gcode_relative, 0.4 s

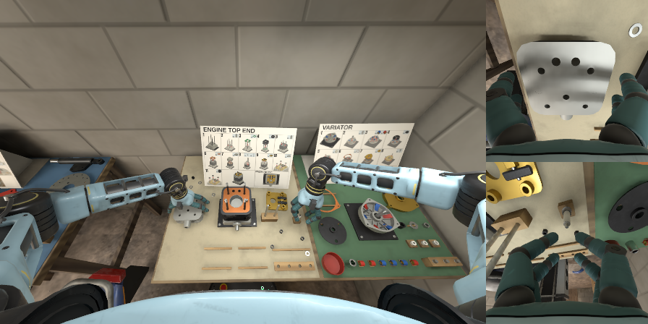R 353 -231 903, -33 9 -94, -25 -97 0, 23, tips 19 -20 131, 19 20 131, -19 19 131, -19 -20 131. L 415 237 841, 0 1 -100, 4 -100 -1, 112, tips 18 80 123, 19 -80 123, -19 -79 122, -19 80 123. Base. Head 0 52. Camera 129 0 1526, 62 0 -79, 0 -100 0

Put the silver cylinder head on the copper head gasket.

T2 G91 G1 X0.5 Y0.6 Z-1.3
T2 M100 (thumb) 0.3 -5.8 4.3
T2 M100 (index) 0.0 6.5 4.4
T2 M100 (middle) 0.0 4.3 3.2
T2 M100 (ring) 0.0 -8.3 5.2
